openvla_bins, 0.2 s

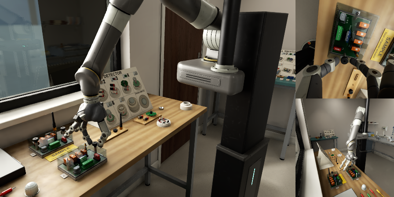R -219 176 926, -1 95 33, -90 -14 40, 31, tips 0 -28 175, 30 124 157, 0 26 178, -30 124 157. Base. Camera 550, 1 -95 -32

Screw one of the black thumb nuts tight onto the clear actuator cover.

128 128 128 128 56 104 38 128 131 128 128 128 127 128 124 129 128 128 128 128 128 128
